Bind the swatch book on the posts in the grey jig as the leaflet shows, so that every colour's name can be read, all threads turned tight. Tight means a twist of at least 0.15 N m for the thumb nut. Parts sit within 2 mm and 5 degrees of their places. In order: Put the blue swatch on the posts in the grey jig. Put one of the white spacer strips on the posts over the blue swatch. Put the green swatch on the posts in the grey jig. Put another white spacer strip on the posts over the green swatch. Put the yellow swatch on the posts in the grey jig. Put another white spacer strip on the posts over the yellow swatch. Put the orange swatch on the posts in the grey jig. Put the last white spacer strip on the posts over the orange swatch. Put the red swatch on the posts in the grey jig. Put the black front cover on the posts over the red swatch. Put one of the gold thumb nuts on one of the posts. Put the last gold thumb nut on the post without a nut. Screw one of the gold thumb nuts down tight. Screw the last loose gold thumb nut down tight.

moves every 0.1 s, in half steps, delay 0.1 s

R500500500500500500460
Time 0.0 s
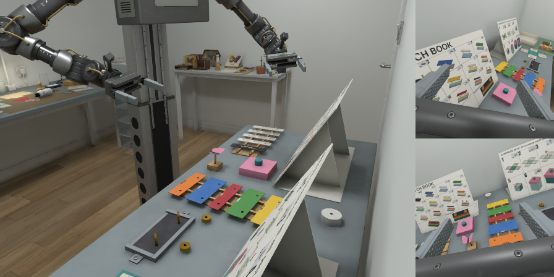C522 R457553474584522450447511416110e343510510 L573549530500524403401511502110e574524660

R504502503500500500460
R513506508500500500460
R529514521500500502460
R546522533503500506460
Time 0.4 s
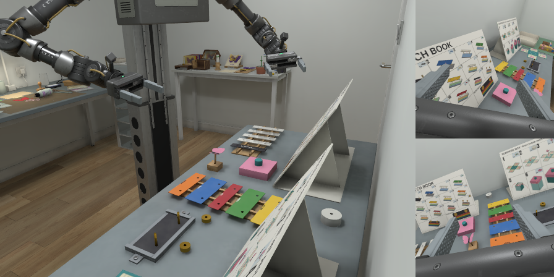C522 R460554476583522450447510416074e345514512 L573549530500524403401511502110e574524660

R562530543503498510463
R575536551504498514500
R582540556504498516500
R580540557504498516500
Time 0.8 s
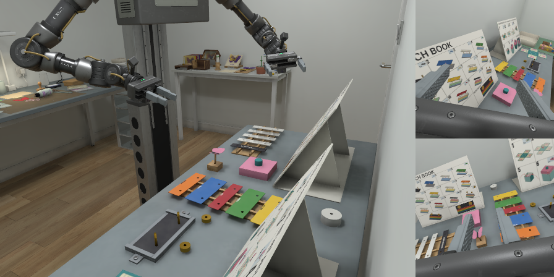C522 R473561485582530451446508416037e353526518 L573549530501524403401511502110e574524660

R580542557506496515500
R580540557506496515500
R575538555506498515500
R573536551506498513500e583544520
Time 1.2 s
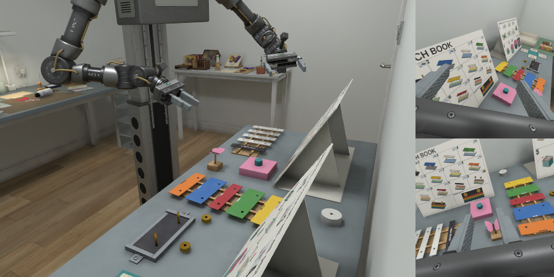C522 R491569496579540454447506415037e369541528 L573549530501524403401511502110e574524660

R571534550504498514500e592526448
R571538550504498514500e612518410
R575542551504498516500e624514426
R575542553506498517500e621514469
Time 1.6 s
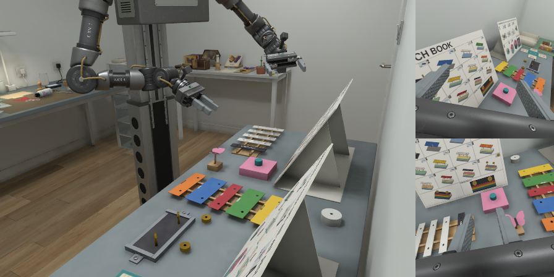C522 R507577507575549456448503415037e390548522 L573549530501524403401511502110e574524660

R578540557506498515500e609514505
R574538557506498515500e604510511
R567536554504498514500e599500502
R557530541503498510500e584494496
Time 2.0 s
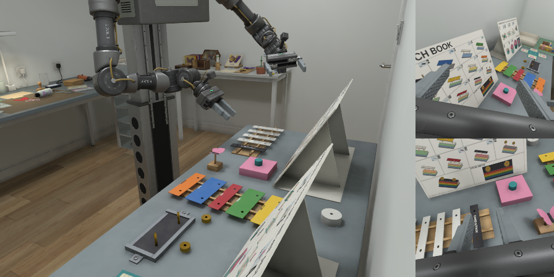C522 R523586519570559459449501414037e414551519 L573549530500524403401511502110e574524660

R542524527e560494497
R524520515e534496496
R511514509e517496494
R503506506e507498495
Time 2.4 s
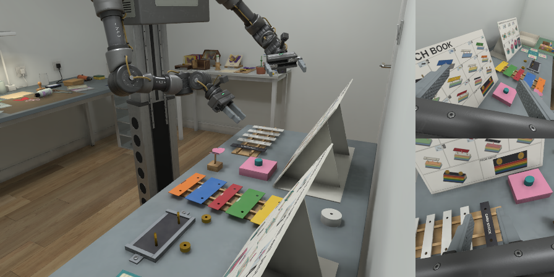C522 R531591524568561460449500414037e428550518 L573549530500524403401511502110e574524660

hold
hold
hold
hold
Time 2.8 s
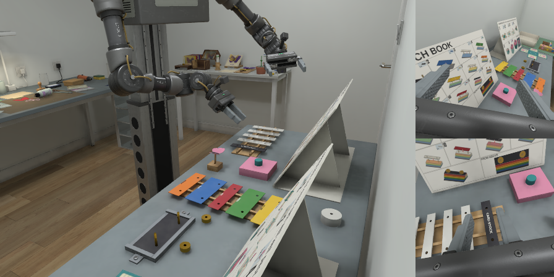C522 R532592524568562460449500414037e429550518 L573549530500524403401511502110e574524660

R502512498
R506526497
R512548497
R517566494500498500500
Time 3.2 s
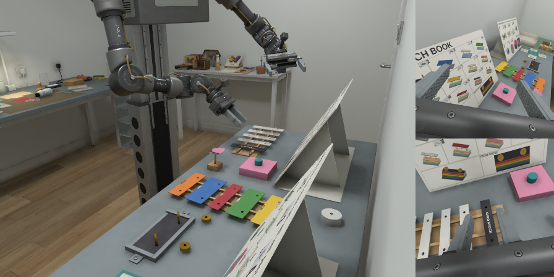C522 R532595524568561460449500414037e429550518 L573548530500524403401511502110e574524660

R519578494
R517574494
R509560495500498500500
R504542500
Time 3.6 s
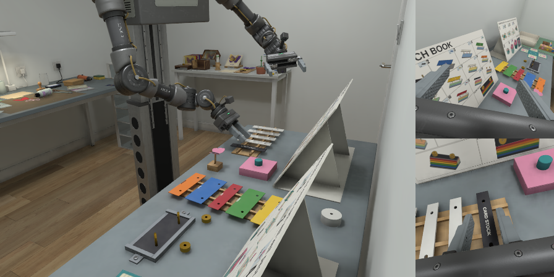C522 R536611522568561460450500413037e433550522 L573549530501524403401511502110e574524660

R500528500
R500516500
R500508500
hold
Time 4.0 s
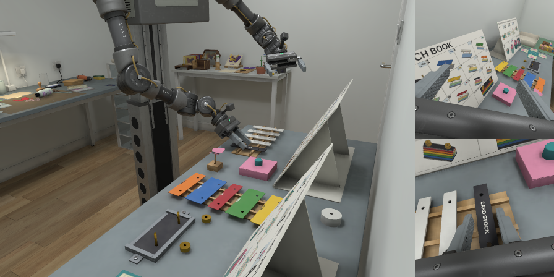C522 R537617522569561461451500413037e434550524 L573549530500524403401511502110e574524660

hold
R500500500500500500485
hold
hold
hold
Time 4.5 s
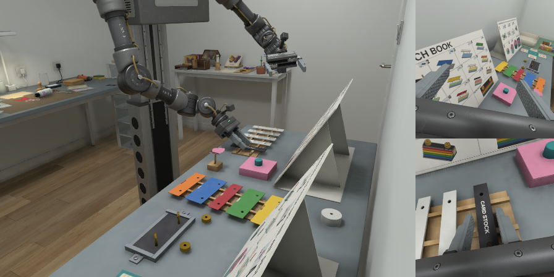C522 R537617522569561461451500413029e435550525 L573549530500524403401511502110e574524660

hold
hold
R498486500
R494472499
R483450492500496500500
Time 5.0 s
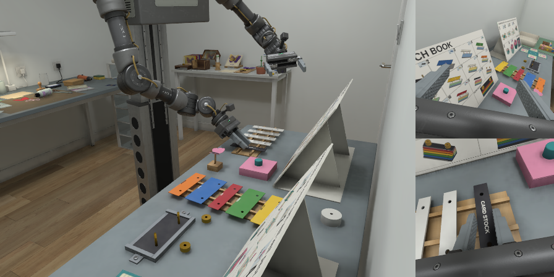C522 R537616522569561461451500413027e434550524 L573549530500524403401511502110e574524660

R468432486500492500500
R451420480500482500500
R440414475500476500500
R436412472500472500500
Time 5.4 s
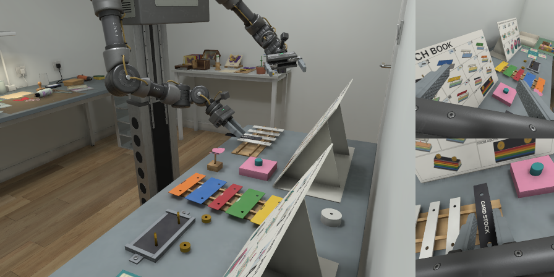C522 R530603520571562466457500410027e424549513 L573549530500524403401511502110e574524660

R436412474502470500500
R439412475502470498500
R441418477500474500500
R447430480500478500500
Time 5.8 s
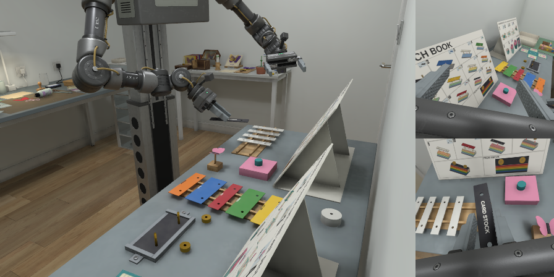C522 R516584514576562481476500403027e406538492 L573549530500524403401511502110e574524660

R458444483500482500500
R472462489
R483476492500496500500
hold
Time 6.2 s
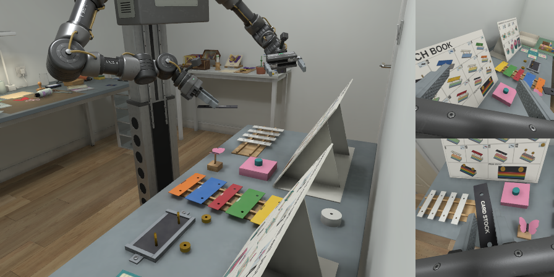C522 R507572511578562491488500401027e397526480 L573549530500524403401511502110e574524660

hold
R500500500
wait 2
B500500496
B500500488
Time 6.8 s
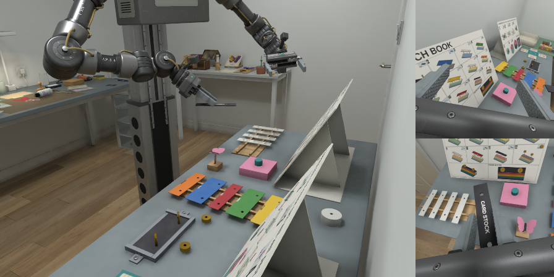C522 R506570511578562491489500401027e396525479 L573549530500524403401511502110e574524660

B500500479
B500500471
R498500498 L498500498 B500500463
B500500455
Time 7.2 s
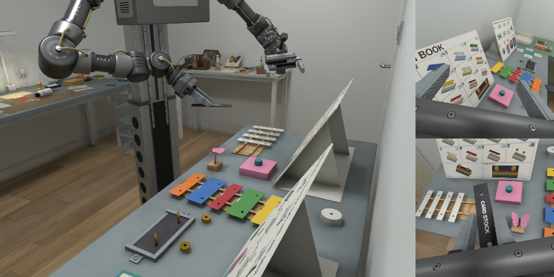C522 R500570507577562486482500402027e385525484 L568549522494524403401511509110e579524649

L498500498 B500500448
R498500500 B500500442
B500500436
B500500431
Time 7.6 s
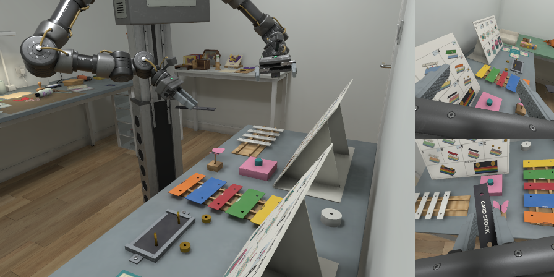C522 R486570501575562475469500405027e371525493 L555549506481524405403511522110e583524633

L498498498 B500500426
B500500424
B500500421
B500500417
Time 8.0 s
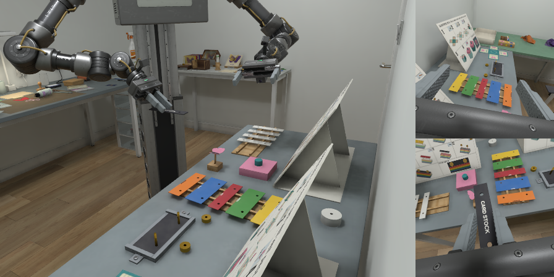C522 R463570496568562460449500414027e349525513 L532548485461524411410511543110e587525604

R498498500 B500500416
B500500417
B500500418
B500500418
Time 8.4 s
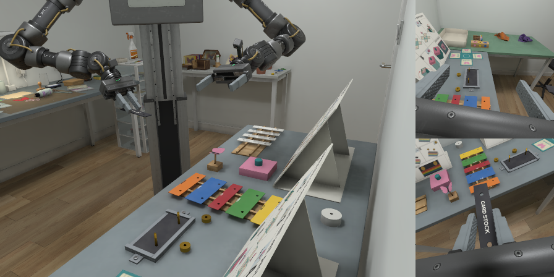C522 R436570496555562444429500429027e330525540 L500548469440524424424511564110e583525570

B500500420
B500500424
B500500430
R502500500 B500500434
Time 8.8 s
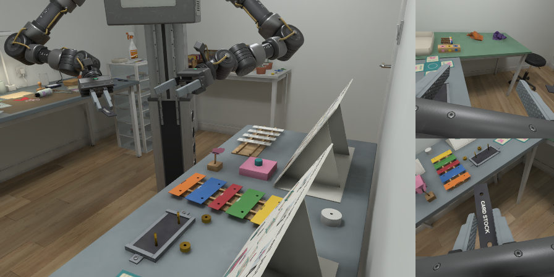C522 R411570502541562433414500448027e319525571 L466548461423524440441511580110e571525539

B500500438
B500500445
L502500500 B500500452
B500500459
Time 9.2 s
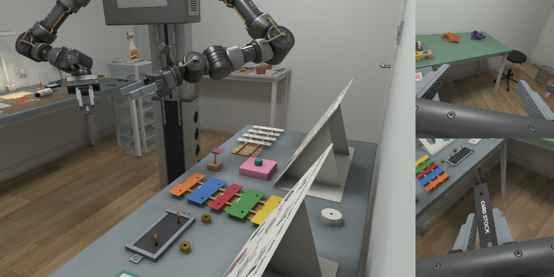C522 R391570512526562426406500467027e315525601 L437548461413524457459511590110e554524514

B500500467
R502500500 L502500502 B500500474
B500500483
R502500500 L504500500 B500500492
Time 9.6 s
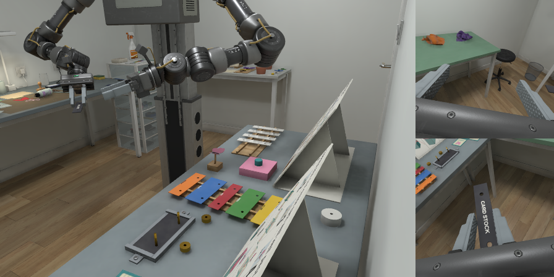C522 R383570518519562424403500475027e315525610 L425549462409524465467511594110e547524507

B502500498
B509500500
B518500500
R497502494 B527500501
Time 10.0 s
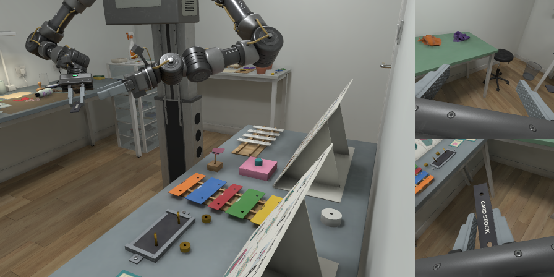C522 R382570518518561423403500477027e315525611 L423548462409523466468511594110e546524504

B535500501
B543500500
B549500500
B556500500
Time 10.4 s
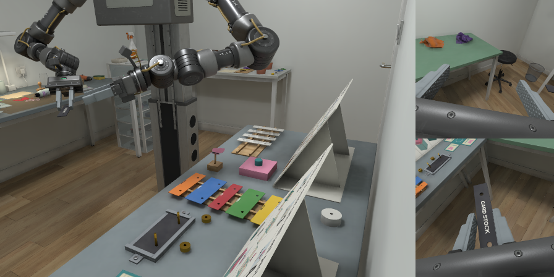C522 R375570505518562423403500477027e308525598 L416548449409524466468511594110e539524492

B561500501
B565500500
B567500500
B569500500
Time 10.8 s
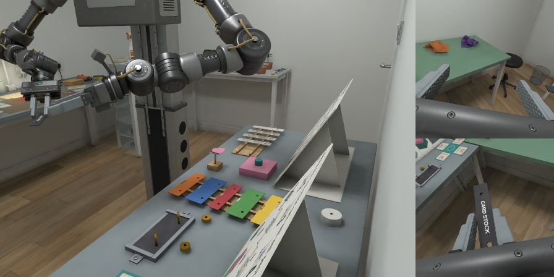C522 R364570482518562423403500477027e297525575 L405548425409524466468511594110e528524468

B570500501
B570500501
B570500500
B567500500
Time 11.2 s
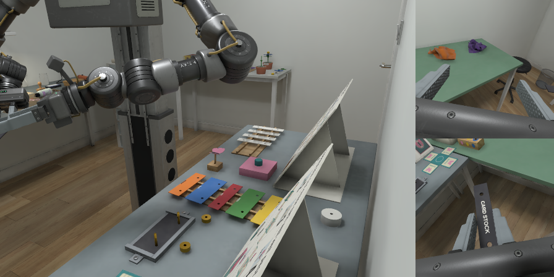C522 R351570454518562423403500477027e284525547 L392548398409524466468511594110e515524442

B563500500
B557500500
B552500500
B544500501
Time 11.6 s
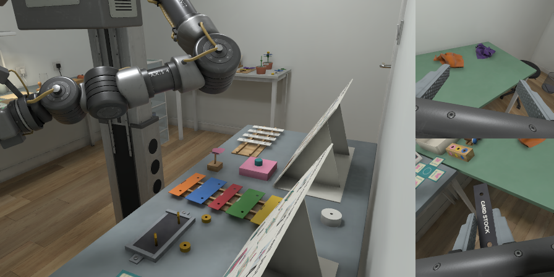C522 R338571429518562424403500477027e271525523 L379549373409524466468510594110e503524417

B538500501
B530500500
B521500500
B511500500
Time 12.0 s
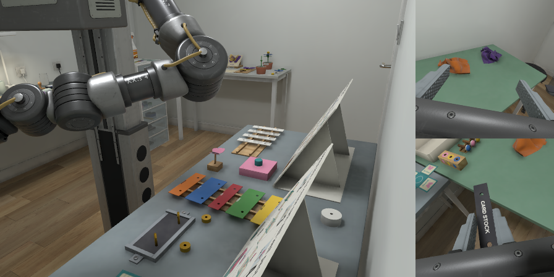C522 R331570414518562424403500476027e264525507 L372549358409524466468510594110e495524402

B504500501
B500500506
B499500514
B500500523
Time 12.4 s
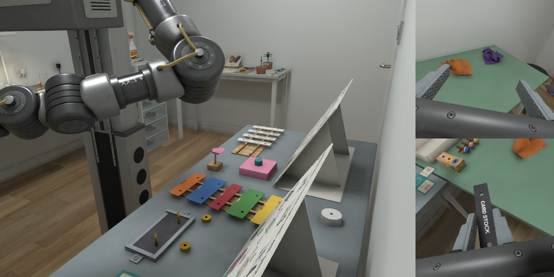C522 R331570412519562424403500476027e263525504 L372548356409524466467511594110e495524400

R501502496 L501502496 B500500531
B500500539
B500500546
R502498502 L504498503 B500500552
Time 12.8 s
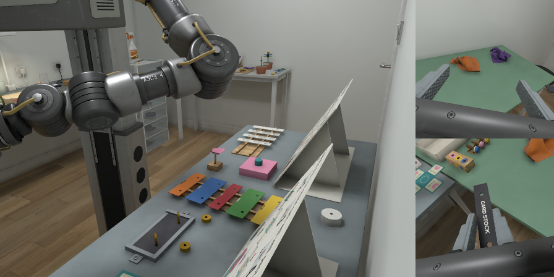C522 R338571406526562426405500467027e263525492 L384549354413524458459511591110e503524409

R502498502500498500500 B500500559
B500500565
R500500498 B500500571
B500500574
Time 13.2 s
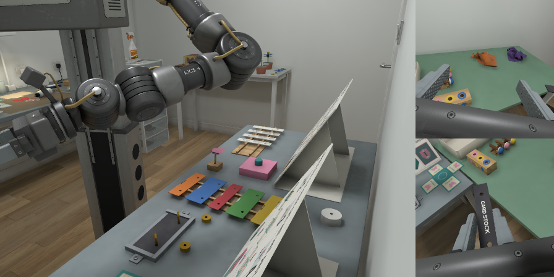C522 R355570397539562431413500451027e265525469 L410548354421524443444511582110e517524429

B500500577
B500500579
B500500582
B500500582
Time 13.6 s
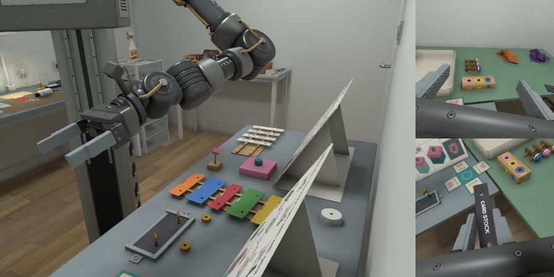C522 R379570390553562442427500432027e275525438 L442549361436524427427511567110e529524458

L500500500 B500500583
B500500583
B500500582
B500500580
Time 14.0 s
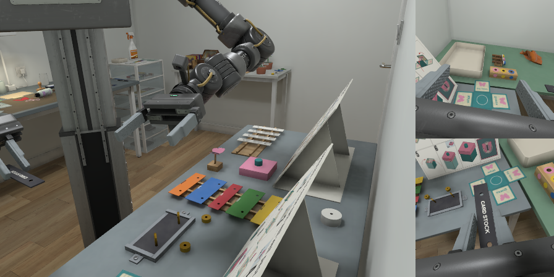C522 R406570388566562457446500416027e293525410 L474549376456524413412511547110e534524491

B500500575
B500500570
B500500567
B500500561
